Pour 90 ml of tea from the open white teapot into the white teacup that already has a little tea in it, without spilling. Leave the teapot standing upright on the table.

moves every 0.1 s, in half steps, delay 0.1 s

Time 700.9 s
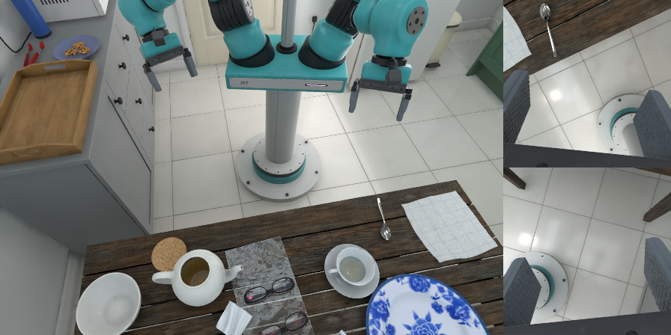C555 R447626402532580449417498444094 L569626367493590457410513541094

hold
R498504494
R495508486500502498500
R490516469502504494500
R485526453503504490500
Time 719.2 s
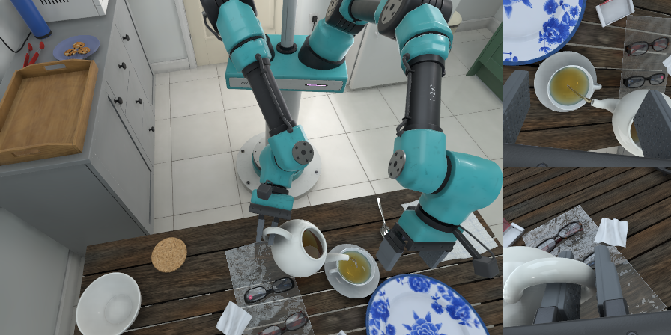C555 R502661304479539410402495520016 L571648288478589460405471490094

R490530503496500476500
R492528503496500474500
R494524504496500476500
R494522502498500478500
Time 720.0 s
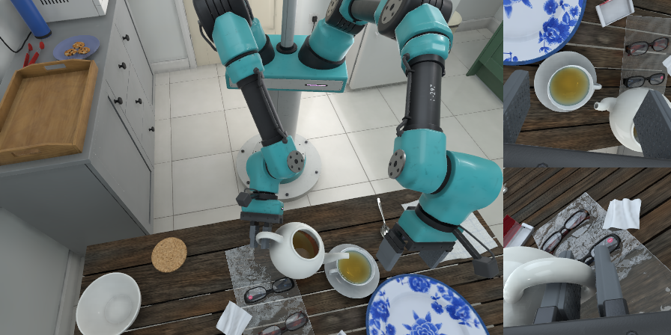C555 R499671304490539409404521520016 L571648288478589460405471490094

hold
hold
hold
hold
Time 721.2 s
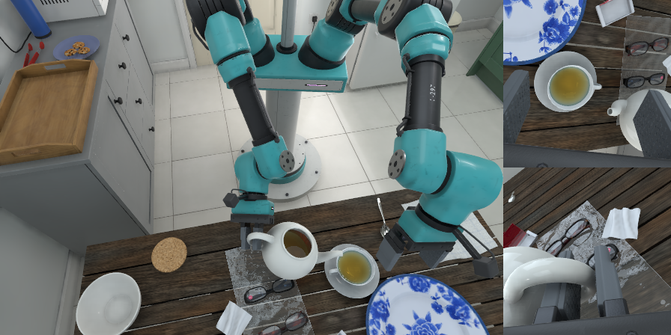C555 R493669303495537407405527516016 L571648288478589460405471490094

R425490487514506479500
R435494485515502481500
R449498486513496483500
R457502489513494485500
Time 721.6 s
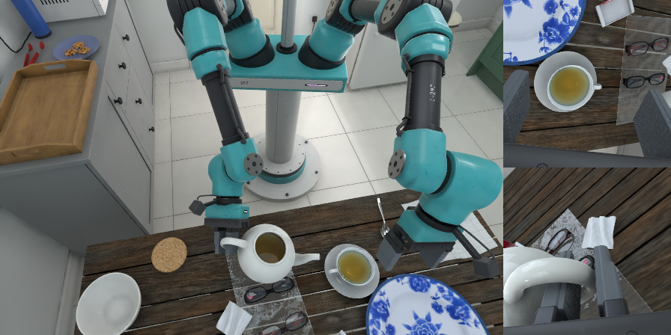C555 R478668300497545411409535521016 L571648288477589460405471490094

R451500482509492483500
R442502472504486476500
R440506472500484476500
R455504481495490484500
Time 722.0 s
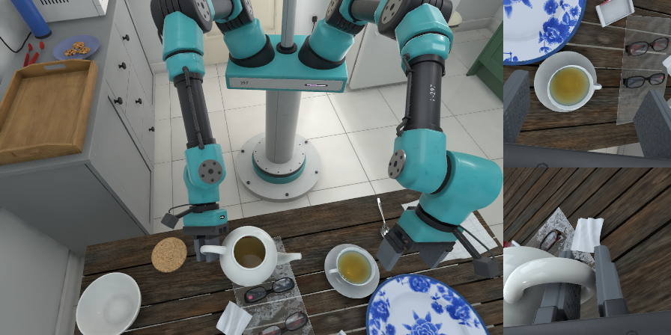C555 R467669297509552415411543517016 L571648288478589460405471490094

R469496484491496487500
R475498488491498489500
R474500492491496491500
R473500492491496491500
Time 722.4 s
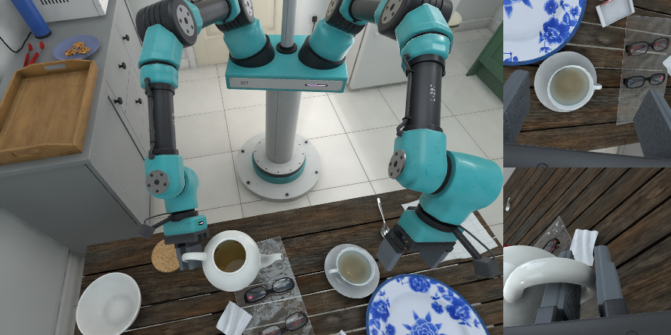C555 R459670293516547413414549510016 L571648288478589460405471490094

R463502491489498491500
R439510486485500491500
R427522483484498493500
R433538483490492495500
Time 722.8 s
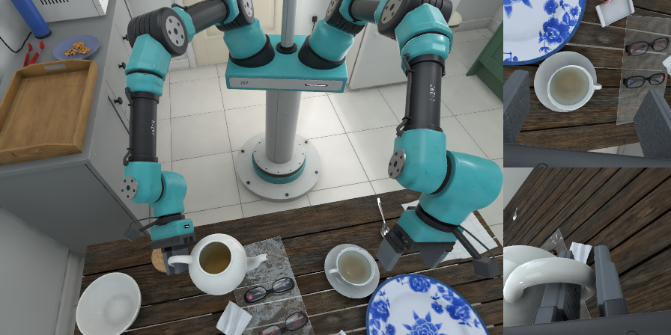C555 R450671291519539410415552504016 L571648288478589460405471490094

R449548484496492496500
R467554490500496494500
R486550495500498494500
R494542498500498496500
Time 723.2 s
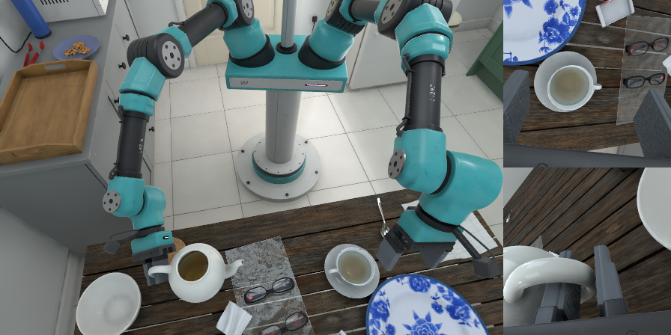C555 R438681287524535409415552498016 L571648288478589460405471490094

R498532498500496496500
R500522498
R502514500
R502508500
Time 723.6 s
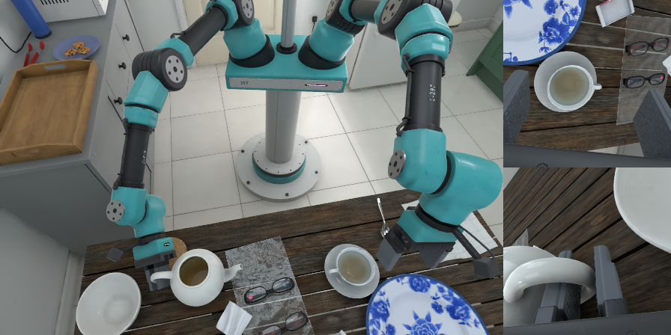C555 R437690287526535410414552496016 L571648288478589460405471490094

hold
R500500502500498494500
hold
hold
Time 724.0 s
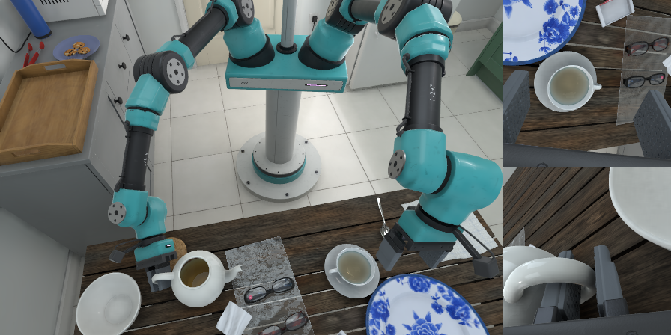C555 R437691287526535410415552496016 L571648288478589460405471490094

hold
R502498500500500500510
R502498500500500500504
R500500500
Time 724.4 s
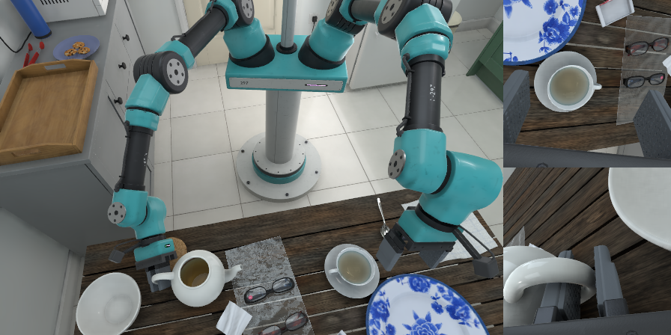C555 R437691287526535410414552495016 L571648288478589460405471490094

R496506498502498498500
R494504496500494502500
R496500498493494508500
R494496500489496511503
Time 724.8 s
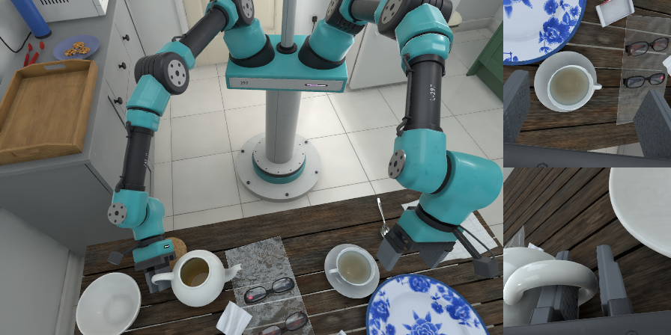C555 R437691286528536411414551493021 L571648288478589460405471490094

R494494502489496513500
R496492504489496515503
R496494504489496515500
R496494502489496513500
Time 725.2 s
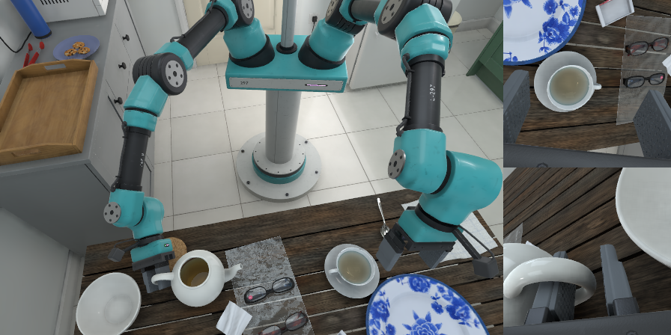C555 R436690286527531409410541487026 L571648288477589460405471490094

R498496502489494513500
R500494502489494515504
R498494504489496515500
R498494502489498513500
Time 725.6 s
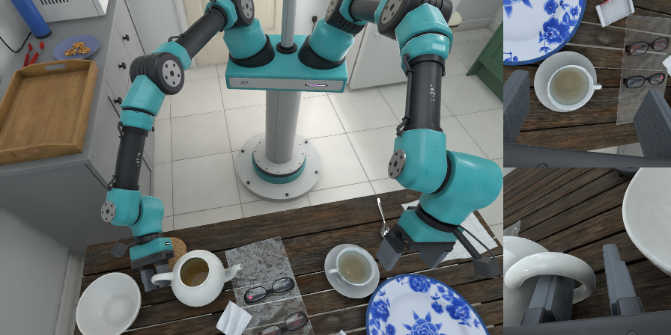C555 R436689287527527408406530481030 L571648288478589460405471490094

R498496502491496513500
R497498508493496512500
R495494520496498506500
R489492535
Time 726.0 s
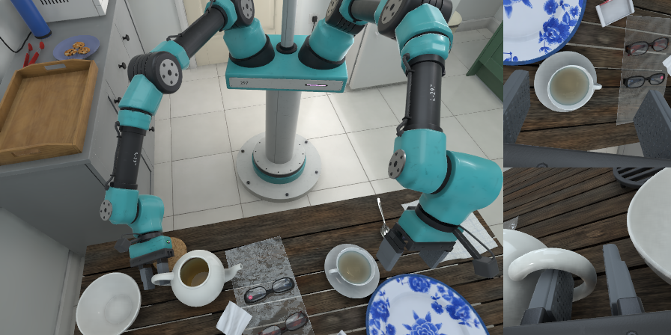C555 R435688288527523407404519477030 L571648288478589460405471490094

R486486551
R483476563500500500526
R479460569
R479446569500498500540
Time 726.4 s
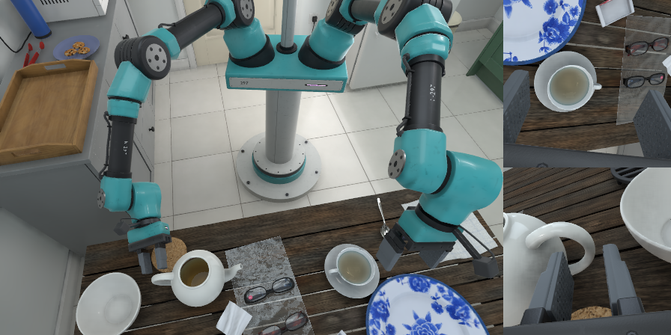C555 R432684298526523406404518477032 L571648288477589460405471490094

R481438563500498500540
R486438553500498500540
R489444541500500500535
R492456529
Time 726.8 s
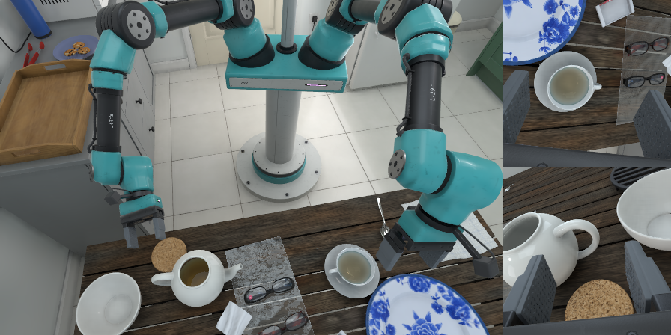C555 R428672311527522406404517477068 L571648288477589460405471490094

R495472518
R497484510
hold
hold
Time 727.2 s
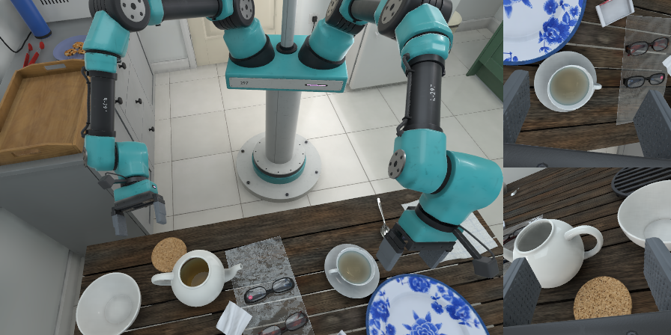C555 R427665316526522406404517477094 L571648288477589460405471490094

R500500500
hold
hold
hold
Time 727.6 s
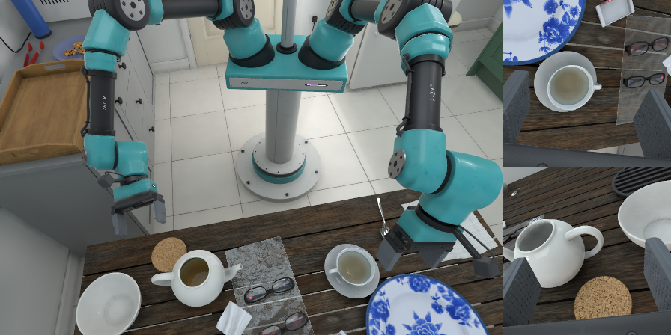C555 R427665316526522406404517477094 L571648288478589460405471490094

R500502500
hold
hold
hold
